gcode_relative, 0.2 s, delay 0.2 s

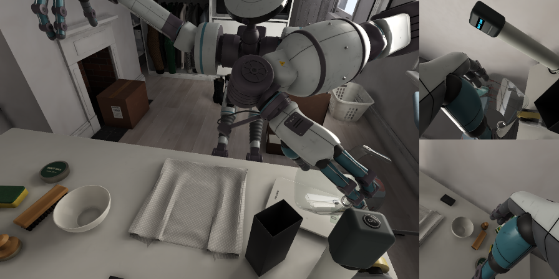R 630 -438 487, 0 0 -100, 100 0 0, 119, tips 21 -14 152, 30 130 154, 6 130 155. L 854 201 276, -4 57 -82, -75 -56 -35, 113, tips 9 10 151, 31 -125 152, 5 -121 154. Camera 1198 27 613, -78 -15 -61, -19 98 1

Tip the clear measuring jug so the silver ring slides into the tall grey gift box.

T1 G91 G1 X0.4 Y0.8 Z0.0
T2 G91 G1 X3.3 Y-5.5 Z-3.7 A6.1 B2.7 C0.2 S98.2
